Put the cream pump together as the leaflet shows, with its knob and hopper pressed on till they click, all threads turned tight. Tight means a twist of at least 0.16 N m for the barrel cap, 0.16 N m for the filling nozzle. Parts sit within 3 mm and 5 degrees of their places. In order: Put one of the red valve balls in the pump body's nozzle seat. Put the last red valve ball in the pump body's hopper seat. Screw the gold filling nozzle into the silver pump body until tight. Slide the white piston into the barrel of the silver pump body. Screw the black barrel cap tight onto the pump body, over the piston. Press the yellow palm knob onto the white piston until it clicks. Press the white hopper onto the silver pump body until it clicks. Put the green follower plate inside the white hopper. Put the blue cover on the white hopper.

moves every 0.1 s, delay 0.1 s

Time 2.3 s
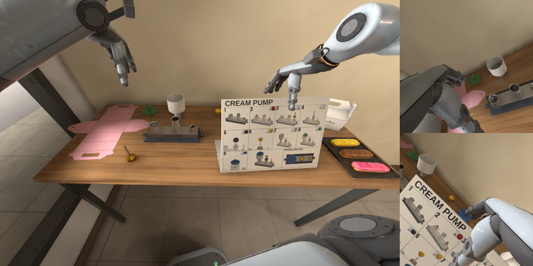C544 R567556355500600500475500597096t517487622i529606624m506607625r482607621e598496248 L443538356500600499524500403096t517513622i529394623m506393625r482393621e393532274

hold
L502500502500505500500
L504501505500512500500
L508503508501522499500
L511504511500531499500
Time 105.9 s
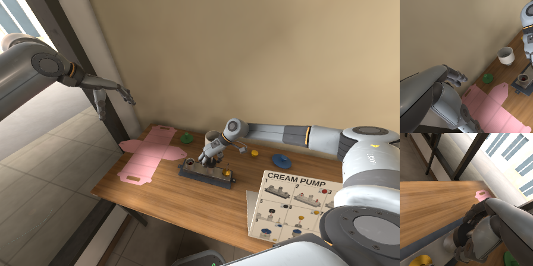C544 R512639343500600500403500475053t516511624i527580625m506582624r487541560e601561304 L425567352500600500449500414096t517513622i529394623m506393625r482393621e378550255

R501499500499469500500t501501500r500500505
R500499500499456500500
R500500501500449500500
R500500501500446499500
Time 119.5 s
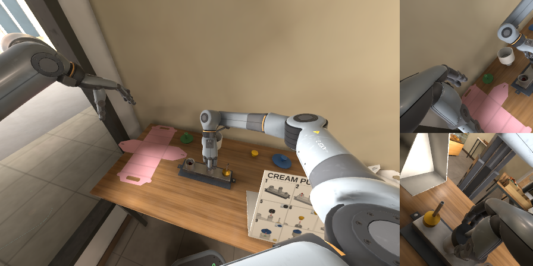C544 R513639344501600499486500401043t517515624i526573625m506575624r487542557e573564320 L425567352500600500449500414096t517513622i529394623m506393625r482393621e378550255

R499501498501553501500
R499501498502554500500
R499501499502551500500
R500501499502544501500
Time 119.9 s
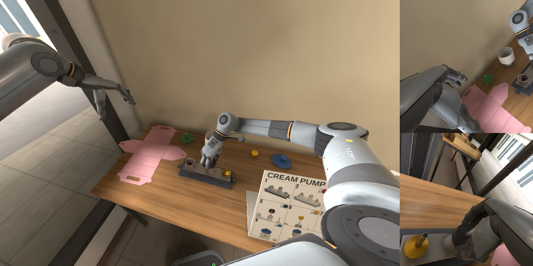C544 R512639344501600499418500442043t515515623i526573625m506575624r487542557e591564311 L424567352500600500449500414096t517513622i529394623m506393625r482393621e378550255

R500501500501530501500
R500501500501514500500
hold
hold
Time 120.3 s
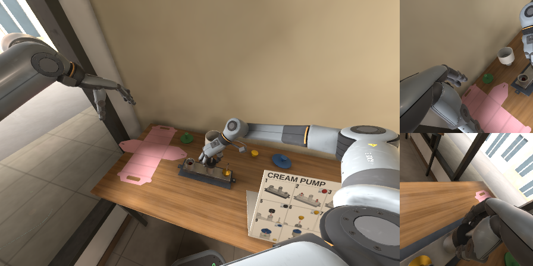C544 R512639344500600499403500476043t514515623i526573625m506576624r487542557e600561305 L425567352500600500449500414096t517513622i529394623m506393625r482393621e378550255

R501501500t506528494r500501499
R501501500501504500500
R501501500501511500500
R501501500500516499500
R501501500500517499500
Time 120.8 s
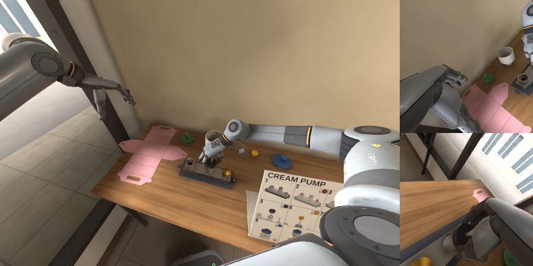C544 R512639344499600500401499483043t515515623i526574625m506576624r486543556e602560304 L425567352500600500449500414096t517513622i529394623m506393625r482393621e379550255

R501501500501513500500
R501501500501507500500
Rt507527494
hold
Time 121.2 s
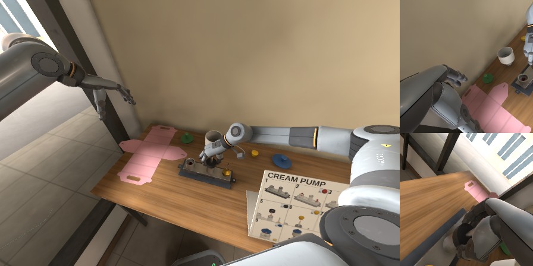C544 R512639344499600500400499501043t514516623i526574625m506577624r486543556e604558302 L425567352500600500449500414096t517513622i529394623m506393625r482393621e379550255

hold
R501501501500508499500
R501501501500515499500
R500501501500517499500t508527494
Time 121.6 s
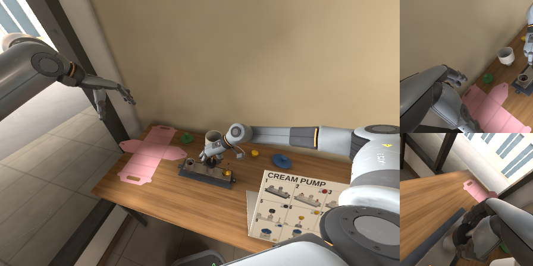C544 R512639344499600500400499505043t514516623i526574625m506577624r486543556e604557302 L425567352500600500449500414096t517513622i529394623m506393625r482393621e379550255

R501501501500517499500
R501501501500511499500
hold
R502502502500502500500
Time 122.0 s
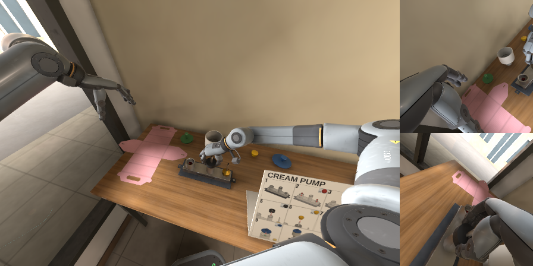C544 R512639344500600500403500526042t515517623i526573625m506577624r486543556e605554301 L425567352500600500449500414096t517513622i529394623m506393625r482393621e379550256

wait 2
Rt506520497i499492499m500489498
Rt502507499i500497499m500496499
Rt500499500i500501500m500501500
Rt500499500i500501500m500501500
